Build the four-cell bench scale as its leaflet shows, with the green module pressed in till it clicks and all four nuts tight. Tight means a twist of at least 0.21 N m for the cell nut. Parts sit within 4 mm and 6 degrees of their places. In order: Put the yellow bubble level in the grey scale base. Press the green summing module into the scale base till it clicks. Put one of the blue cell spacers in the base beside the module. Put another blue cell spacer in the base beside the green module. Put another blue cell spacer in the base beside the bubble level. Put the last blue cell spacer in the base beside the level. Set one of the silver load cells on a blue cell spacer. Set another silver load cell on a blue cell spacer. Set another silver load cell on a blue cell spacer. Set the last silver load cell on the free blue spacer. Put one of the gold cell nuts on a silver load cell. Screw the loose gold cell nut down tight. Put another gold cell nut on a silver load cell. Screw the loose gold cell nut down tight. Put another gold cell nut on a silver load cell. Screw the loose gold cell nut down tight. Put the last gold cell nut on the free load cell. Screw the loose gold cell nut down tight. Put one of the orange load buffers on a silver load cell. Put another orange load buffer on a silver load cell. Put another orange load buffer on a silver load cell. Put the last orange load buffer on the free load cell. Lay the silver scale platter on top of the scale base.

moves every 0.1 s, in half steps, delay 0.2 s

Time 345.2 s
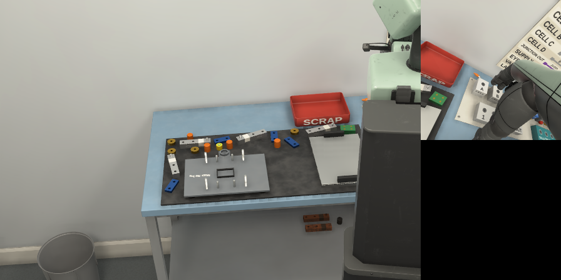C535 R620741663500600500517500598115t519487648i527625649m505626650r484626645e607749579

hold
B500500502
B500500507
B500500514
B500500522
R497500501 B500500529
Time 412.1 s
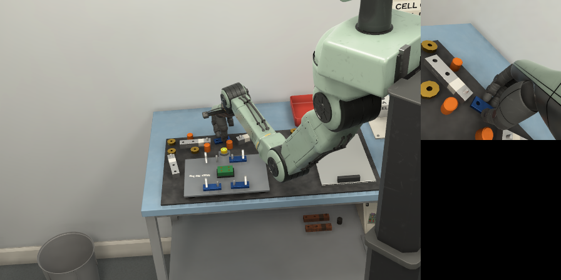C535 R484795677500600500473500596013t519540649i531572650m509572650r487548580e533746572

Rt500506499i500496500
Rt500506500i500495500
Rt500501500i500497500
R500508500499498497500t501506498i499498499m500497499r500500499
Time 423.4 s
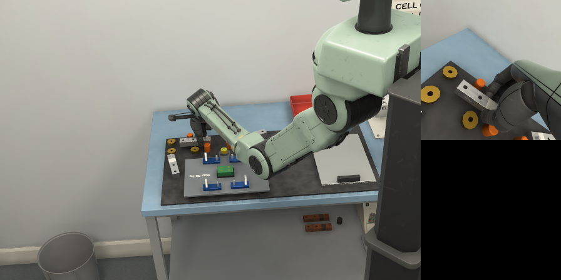C535 R465793672500600501497499600018t520538648i530576649m508575650r487550568e520742571

R556428460497500501500
R567440452
R579456445
R587476437
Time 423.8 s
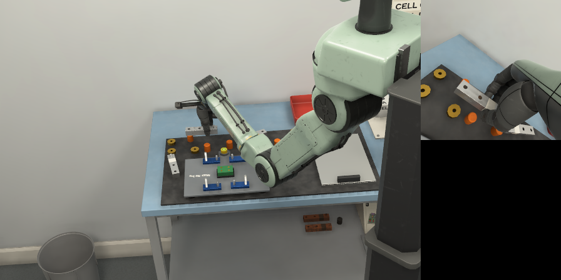C535 R474777666499600501497499600018t520538648i530576649m508575650r487551567e525747567

R592490437
R589500438
R583504442
R567514452
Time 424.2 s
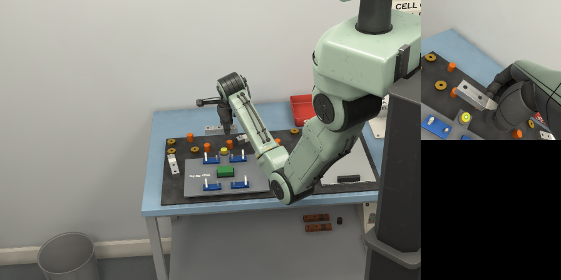C535 R492770653499600501497499600018t520538648i530576649m508575650r487551567e535755557

R547530467
R526538482t502529489
R511534492
R504522497
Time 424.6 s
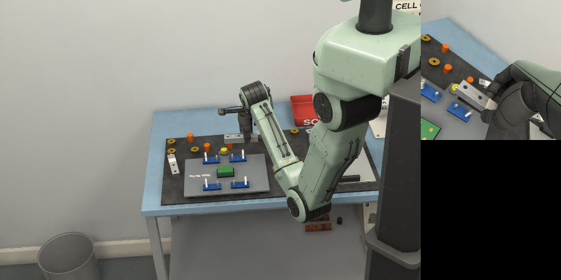C535 R507774642499600501497499600018t520538648i530576649m508575650r487551567e544761545

R503510499498500499500
hold
R500498500
hold
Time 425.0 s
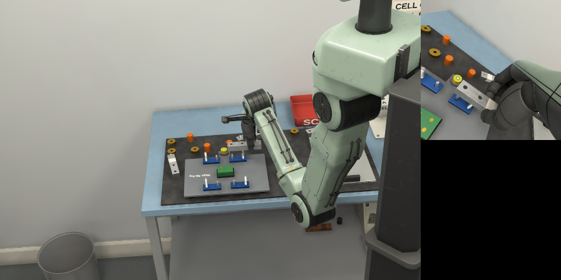C535 R508779641499600500497500600018t520538648i530576649m508575650r487551567e546762543

R500500500503500499500
R500502500504498500500
R499504497504496500500
R501506498
R500508500
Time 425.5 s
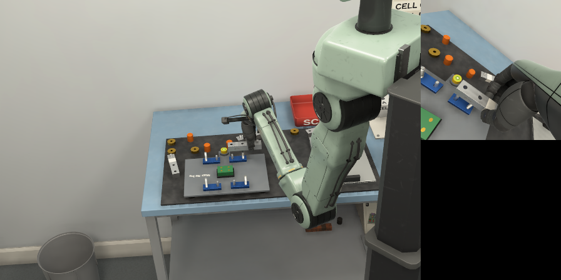C535 R508779641500600501496499600018t520538648i530576649m508575650r487551567e546762542

R500508500
R500506500
hold
hold
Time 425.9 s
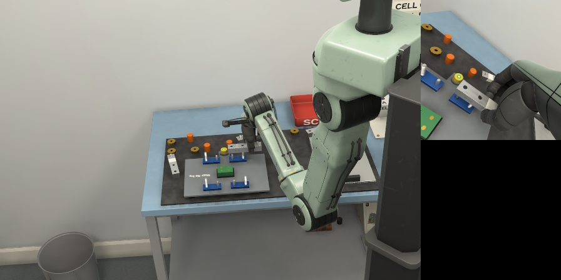C535 R508781641500600502495498600018t520538648i530576649m508575650r487551567e547763540

Rt501528489
hold
R500502500
R500506500
R498512499
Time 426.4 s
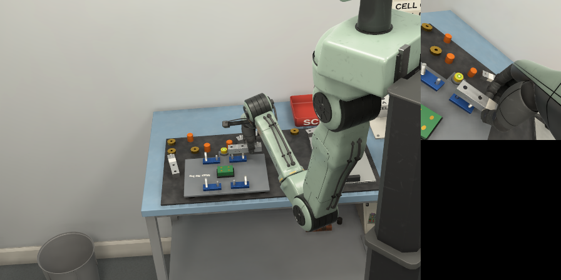C535 R508781641500600502495498600018t519538648i530576649m508575650r487551567e547763540

R498518499
R501520498
R501518498
R500514500
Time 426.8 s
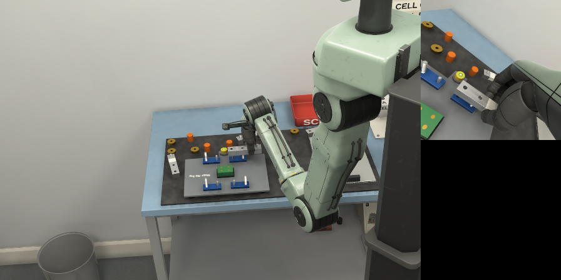C535 R508784641500600502495498600018t519538648i530576649m508575650r487551567e547763539

R500512500
R500510500
hold
hold
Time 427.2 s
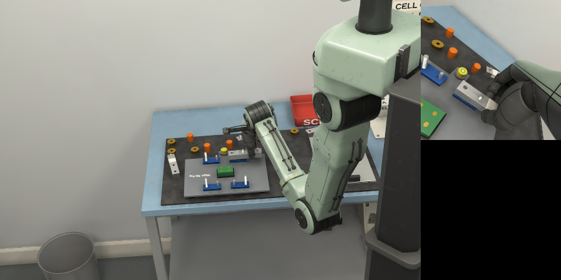C535 R508788641500600502495498600018t519538648i530576649m508575650r487551567e548763538

hold
Rt500515496i499493498m500492497
Rt499500500i500499500m500499500
Rt500499500i500501500m500501500
hold
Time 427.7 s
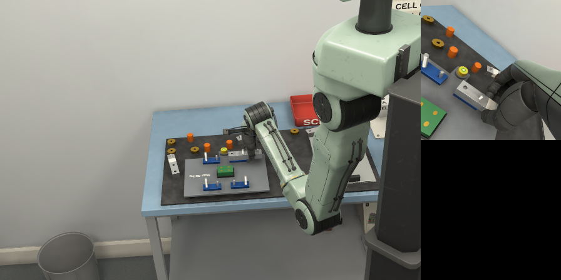C535 R508788641500600502495498600018t519538648i530576649m508575650r487551567e548763538

Rt500500499i500501500m500501500
Ri500501500m500501500
Rt500496500i500505500m500505500r500500501
Rt500490500i500509500m500509499r500498506
Rt500487501i500512501m500511500
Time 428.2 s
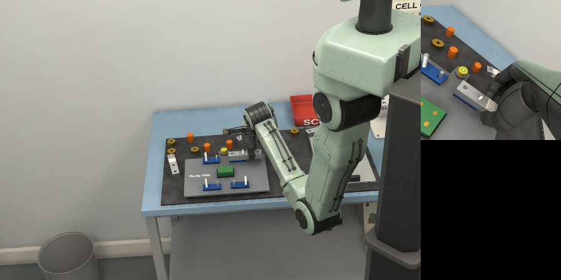C535 R508788641500600502495498600023t519535648i530578650m508578650r487551567e548763538

Rt500488501i500512501m500511500r500499506
Rt500489500i500512500m500510500r500499506
Rt500489500i500511500m500510500r500499506
Rt500489500i500511500m500511500
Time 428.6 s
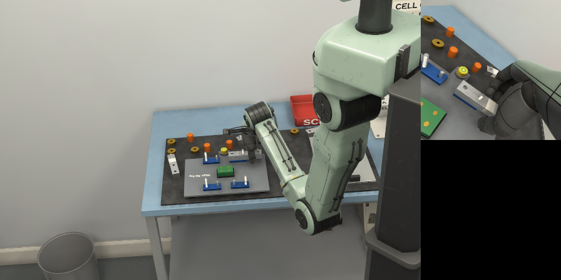C535 R508788641500600502495498600051t519522649i530592650m508591650r487549574e548763538

Rt500489500i500511500m500511500
Rt501489500i500511500m500511500
Rt501489500i500511500m500511500
Rt500489500i500511500m500511500
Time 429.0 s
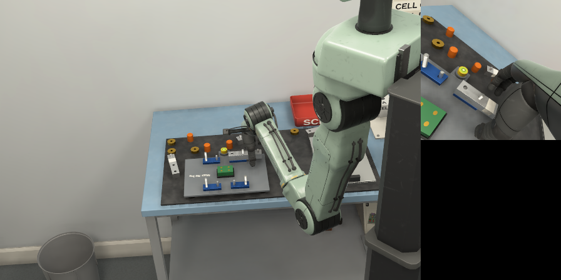C535 R508788641500600502495498600078t519508649i530607650m508605650r487548579e548763538

Rt500489500i500510500m500511500
Rt500489499m500511500
Rt500492499i500505499m500509500
hold
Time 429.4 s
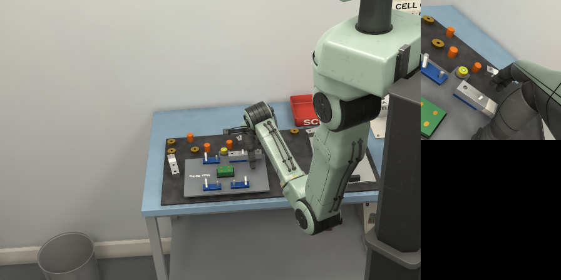C535 R508788641500600502495498600108t519493649i531622650m508619650r487548579e548763538

hold
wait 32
R505494503500502500500
R512486508500508500500
R525470517500516500500
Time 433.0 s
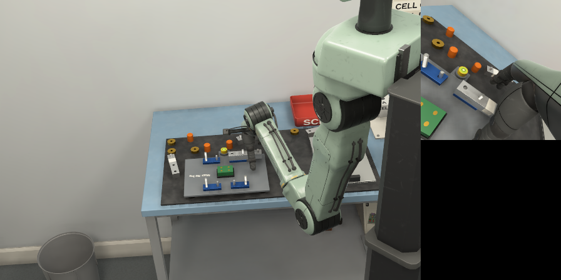C535 R508788641500600502495498600115t519488648i531625649m508626650r487548579e548763538

R544452528500526500500
R561448540498538499500
R573456548498546499500
R582472552498550499500
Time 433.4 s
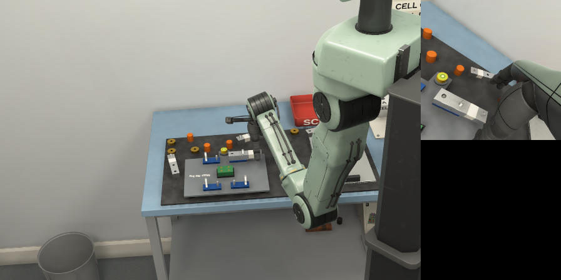C535 R516780646500600502511498599115t519487648i531625649m508626650r487548579e547762542

R583488553498550499500
R583498553500550500500
R585500554501552498500
R585500554499552497500
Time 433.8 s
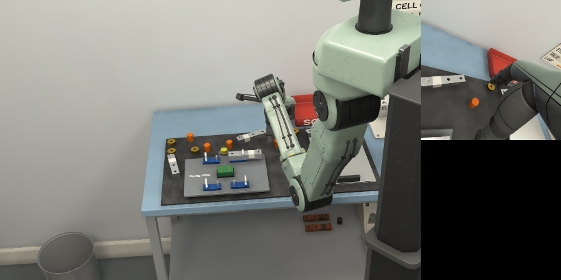C535 R533775657500600500547500588115t519487648i531625649m508626650r487548579e546758554

R586500552499552497500
R585500554501552498500
R583500553501550498500
R577504548500546500500
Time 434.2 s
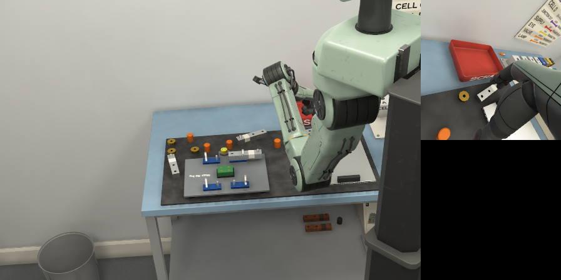C535 R552775669500600500577500563115t519487648i531625649m508626650r487548579e547752567

R567514541500540500500
R550528530501530498500
R531542519501520498500
R515546510501510498500
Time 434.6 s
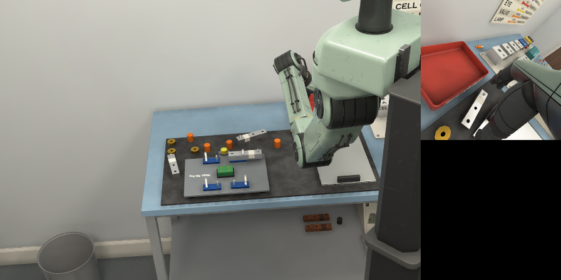C535 R568778679499600499594501535115t519487648i531625649m508626650r487548579e550743581

R505534504
R500520500
hold
hold
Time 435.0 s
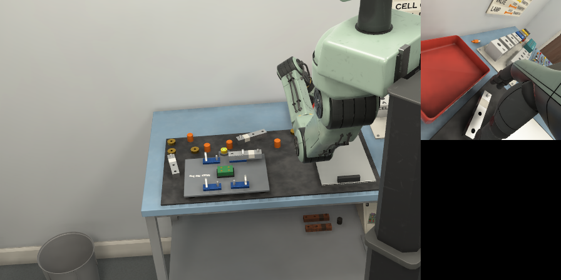C535 R571786681500600500596500528115t519487648i531625649m508626650r487548579e552741583

hold
R500508500
R499518502
R500530500
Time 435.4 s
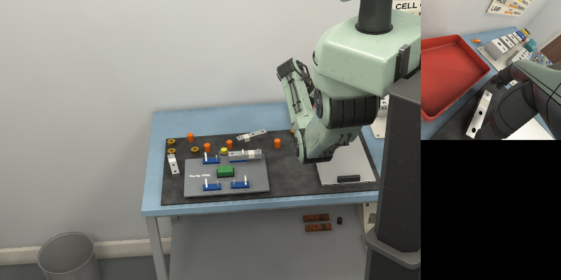C535 R571786680500600500596500528115t519487648i531625649m508626650r487548579e552741583

R500536500
R500534500
R500522500
hold
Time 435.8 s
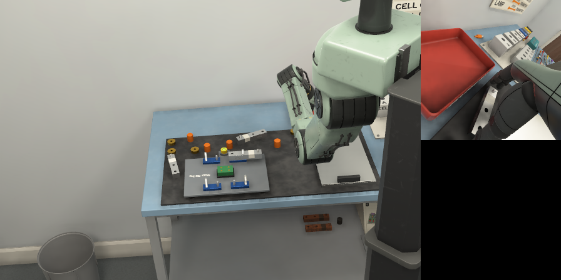C535 R571793681500600500596500528115t519487648i531625649m508626650r487548579e552742583

R498502499
hold
hold
Rt500506501i500498501m500498500
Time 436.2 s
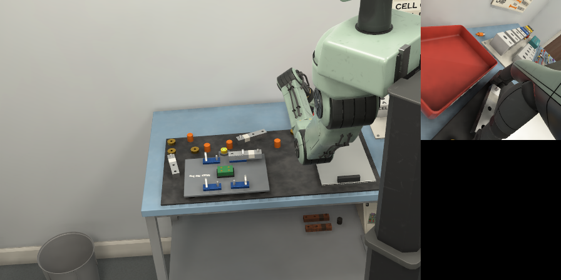C535 R571795681500600500596500528115t519487648i531625649m508626650r487548579e552742582

Rt500509501i500495501m500495500
hold
Rt500501500i501500500m500496500
Ri500501500m500496500
Rt500502501i500499501m500501500
Rt500513502i499493501m500496500r500500499
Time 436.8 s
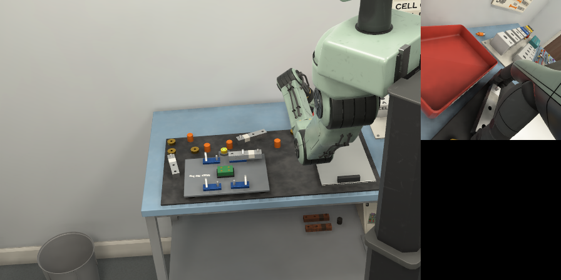C535 R571796681500600500596500528109t519494648i531623650m508622650r487548579e552742582

Rt500524502i499488502m500492500r500500496
Rt501530502i499485503m500487501
Rr500500496
R501500498r500500497
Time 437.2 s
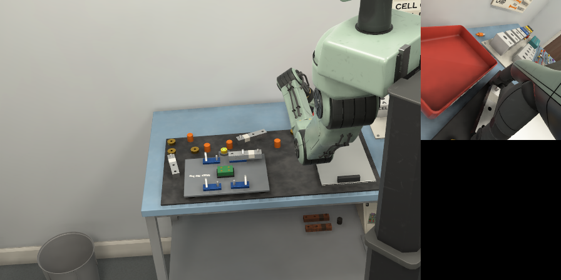C535 R571795681500600500596500528107t519495649i531622650m508620650r487548578e552742582

R499492497i499487502m500490500r500500497
R496478498499498502500r500501497
R488452492500490500500
R477432483500480500500r500501497
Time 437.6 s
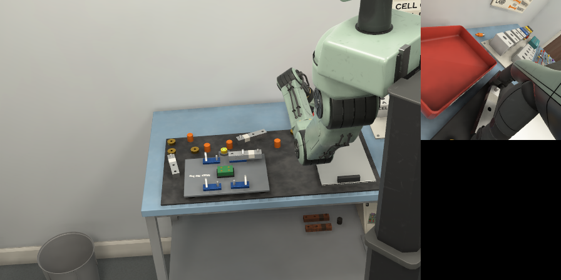C535 R571795680500600500596500528106t519494649i531621651m508618651r487548573e552742582

R461430470500468500500
R451436463500460500500r500501497
R439452456500450500500
R427468448499442502500
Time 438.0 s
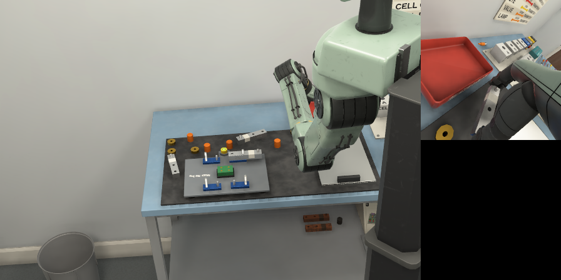C535 R566782677500600500591500543106t519494649i531621651m508618650r487550570e551746577

R424482442497436501500t502530502r500501499
R420492440498434499500
R420500440500434500500
R421500442499434502500
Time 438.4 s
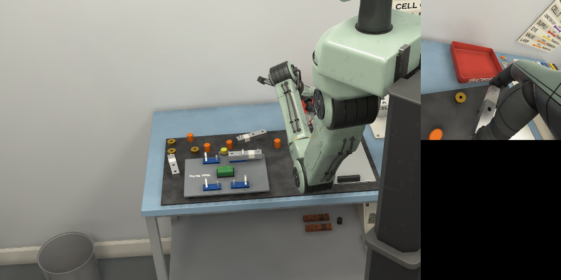C535 R551774666500600500565500576106t519494649i531621651m508618650r487551568e549754563

R421500442499434502500
R419500442499436502500
R419500442499436502500
R419500442499434502500
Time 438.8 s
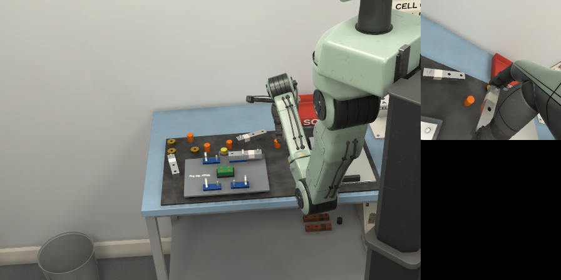C535 R533774653501600501520499598106t519494649i531620651m508618650r487551567e550760550

R421500443496434503500
R419500442496434503500
R421500443499434502500
R419500442499434502500
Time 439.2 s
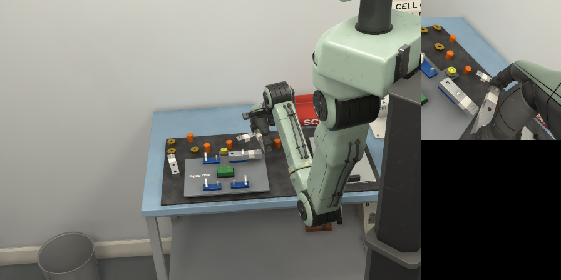C535 R516774640501600500470500596106t519494649i531620651m508618650r487551567e550762543

R420500440497434501500
R419500442497434501500
R419500442498434504500
R419500442498436504500
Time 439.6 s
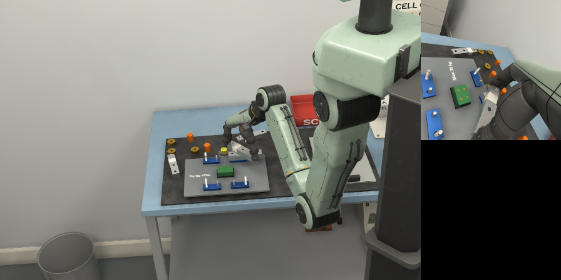C535 R498774627501600501428500569106t519494649i531620651m508618650r487551567e549763541

R423500443497438501500
R426498447497440501500
R438504457496450503500
R455510470499464502500
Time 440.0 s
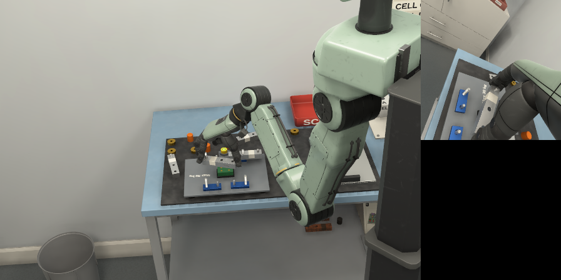C535 R481774614501600501404501527106t519494649i531620651m508618650r487551567e544761545

R472516480499478502500
R487520490497490501500
R497518496497496501500
hold
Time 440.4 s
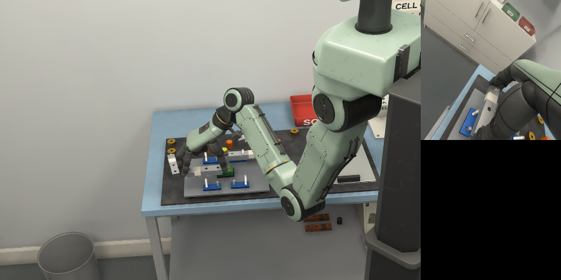C535 R470776607501600501400501498106t519494649i531620651m508618650r487551567e540760547

hold
Rt503530502i500489502
hold
R498498499496502503500
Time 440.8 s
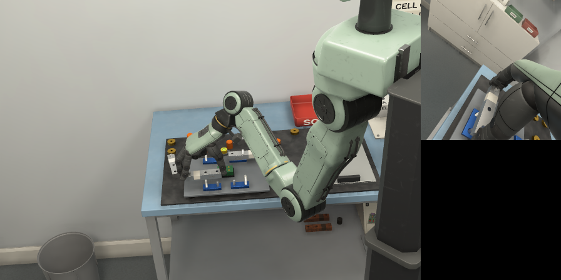C535 R470779606500600499400500497106t519494649i531620651m508618650r487551567e540760547

R497498501493504506500
R497502501493502506500
R500506500
R500508500498500499500
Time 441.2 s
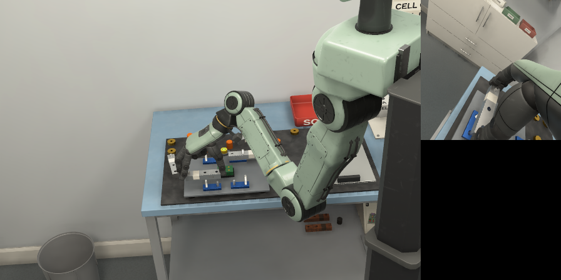C535 R469779606498600496400498498106t520494649i531620651m508618650r487551567e540760547

R500508500
hold
R500504500
hold
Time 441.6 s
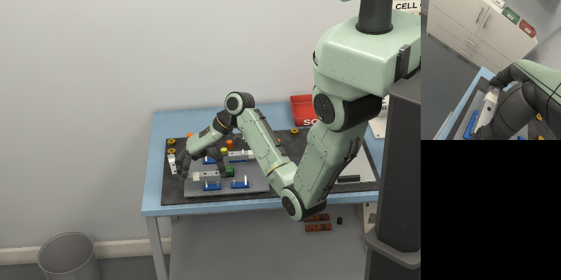C535 R469780606498600495400497498106t520494649i531620651m508618650r487551567e540760548

hold
R500500500
R500504500
R500510500
R500516500
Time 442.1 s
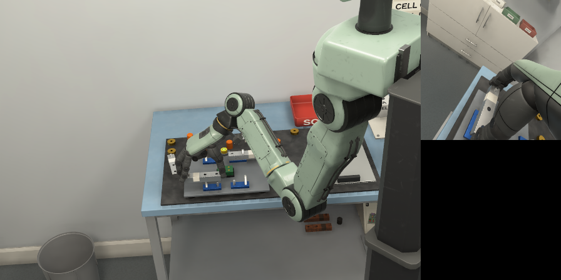C535 R469781606498600495400497498106t520494649i531620651m508618650r487551567e540760547

R500520500
R500520500
R500518500
R500514500
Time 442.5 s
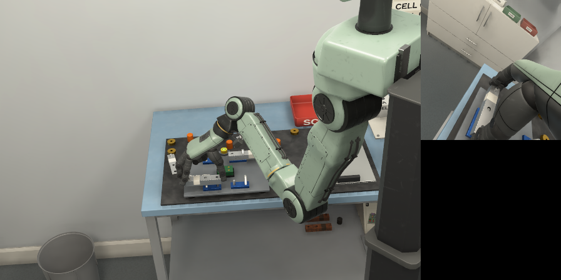C535 R469784606498600495400498498106t520494649i531620651m508618650r487551567e541760546

R500512500
hold
hold
hold
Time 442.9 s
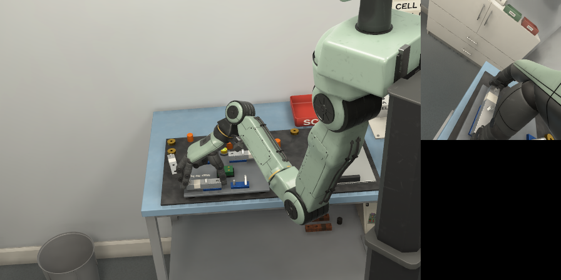C535 R469788606498600495400498498106t520494649i531620651m508618650r487551567e542761545

R500500500t501523502i500495501m500493500
Rt500508501i500498501m500498500
Rt500499500i500501500m500501500
hold
Ri500501499m500501500
Rt500500501m500501500
Rt500499500m500503500
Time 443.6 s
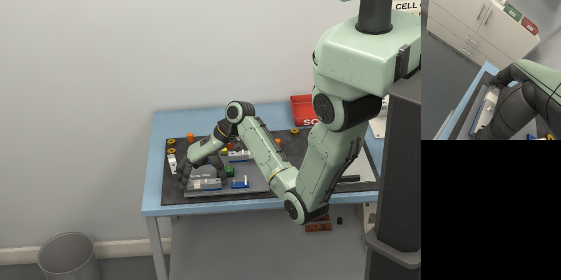C535 R469788606498600495400498498110t520492648i531622650m508620650r487551567e542761545

Rt500498500i500502499m500503500
Ri500503499
Rt501499500i500504499m500501500
hold
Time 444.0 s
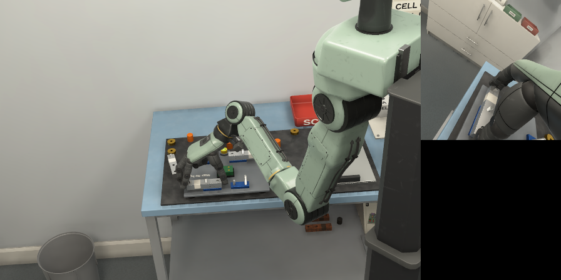C535 R469788606497600495400497498113t519489648i531620651m508623650r487551567e542761545

Ri500504498
Rt500499500m500501500r500499504
Rt499499500m500502500r500499506
Rr500499506
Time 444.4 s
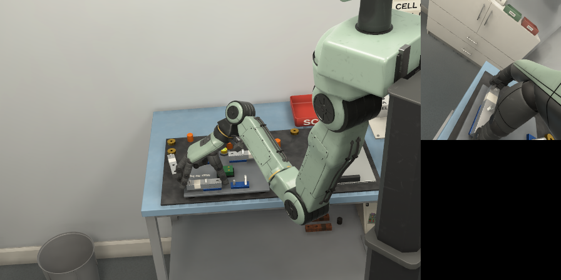C535 R469788606498600495400497498115t520488648i531622650m508623650r487551567e542761545

Ri500505499r500498505
R500498500
R500488500r500499502
R500476500i500501500r500500502
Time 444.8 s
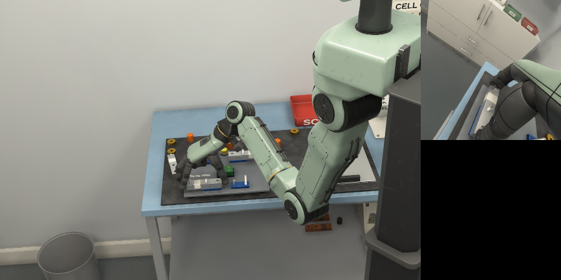C535 R469788606498600495400497498115t519488648i531623650m508625650r487549575e542761545

R500462500r500500503
R500454500r500500503
R500462500499500497500
R500474500
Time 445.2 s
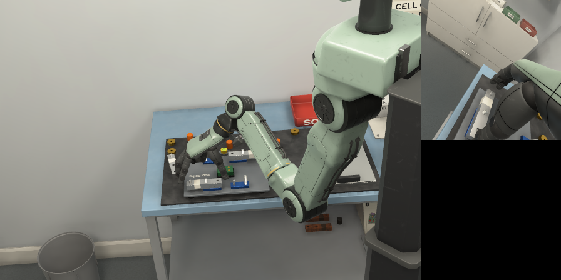C535 R469781606497600495400497498115t519488648i531626649m508625650r487548578e541760546

hold
hold
R501500498
hold
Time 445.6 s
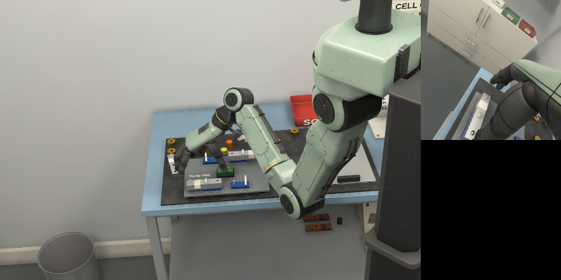C535 R469777606499600495400498498115t519488648i531625649m508625650r487549579e539759549

R499498502t500506501i500496501m500499499
R493492510500498500500t500509501i500493501m500496499
R483484521500496500500t500511501i500490501m500493500
R469488541502494501500t500511500i500490500m500490500
R456494561503492499500t500511500i500490499m500489500
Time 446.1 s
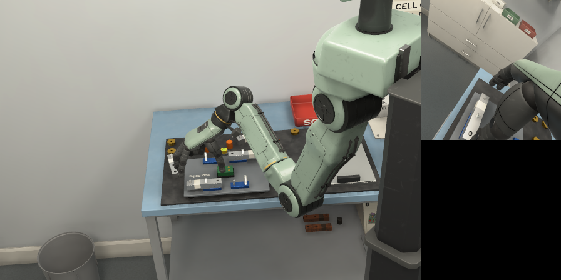C535 R468775607499600495400498497106t520495649i531619650m508622650r487549579e539759550

R444498575504490500500t500511500i500491500m500489500
R441500583504488500500t500511500i500491500m500490500
R442498581504488500500t500511500i500490500m500490500
R444498575506488501500t500510500i500489500m500489500
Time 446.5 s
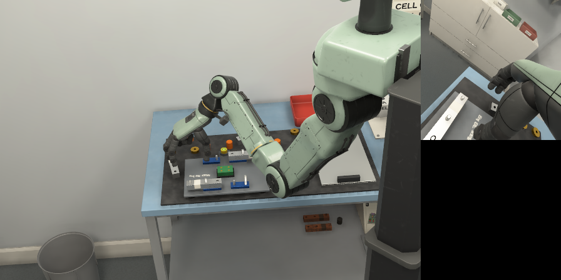C535 R458774622499600496400499490079t520509649i531606650m508608650r487549579e531751562

R450502567505490503500t500509500i500490500m500489500
R456506559504492502500t500508500i500490500m500489500
R462516553504492500500t500508500i500489500m500489500
R472534540t500502500i500494500m500495500
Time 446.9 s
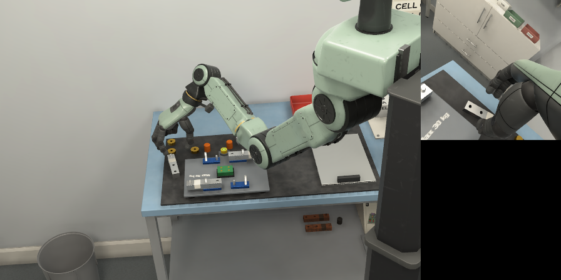C535 R447775638500600498402500481053t520521649i531593650m508595650r487549579e521737577

R481550526504496502500t500502500i500496500m500495500
R492546512t500500499m500499500
R498530504t500507499i500495499m500496499r500500499
R500514500t500501500i500499500m500498500r500500501
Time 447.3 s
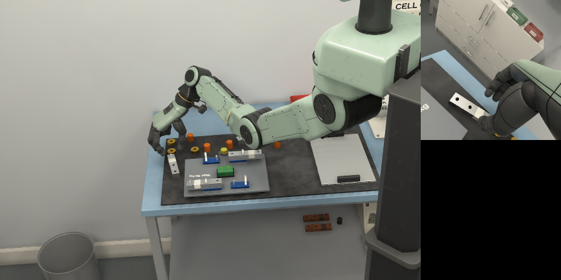C535 R441783646501600499403500477040t520526649i531584650m508586650r487549579e515726585

R501504498t500502500i500499500m500498500r500500501
Rt501509498i500496499m500495499r500500498
R500502500t500500501i500501500m500500501r499500500
Rm500501500r500500501
